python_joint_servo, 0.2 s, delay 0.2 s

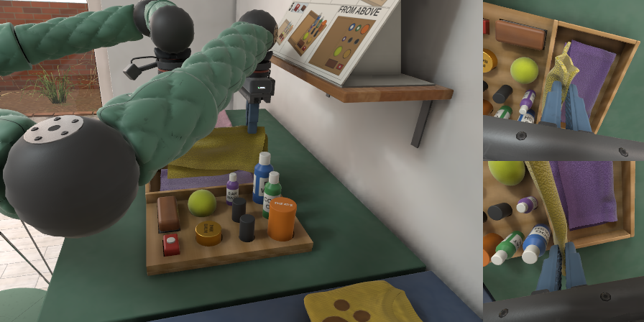R joints 93 42 -80 98 -86 101 -122, 807 -186 188, 0 0 -100, 1 100 0, 7. L joints 103 12 -90 103 103 -91 90, 634 -181 190, 0 1 -100, 1 100 1, 7. Torso joints 522. Base. Camera 587 -893 460, 24 86 -44, 97 -25 4
right.servo_j([1.630, 0.724, -1.401, 1.711, -1.506, 1.765, -2.134])
right.gripper.move(0.007)
left.servo_j([1.800, 0.210, -1.562, 1.794, 1.793, -1.586, 1.573])
left.gripper.move(0.007)
torso.move(0.522)
base.move(0.000, 0.000, 0.000)

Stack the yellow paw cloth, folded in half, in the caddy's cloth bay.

right.servo_j([1.610, 0.732, -1.407, 1.720, -1.521, 1.748, -2.145])
right.gripper.move(0.006)
left.servo_j([1.777, 0.209, -1.572, 1.802, 1.769, -1.561, 1.589])
left.gripper.move(0.005)
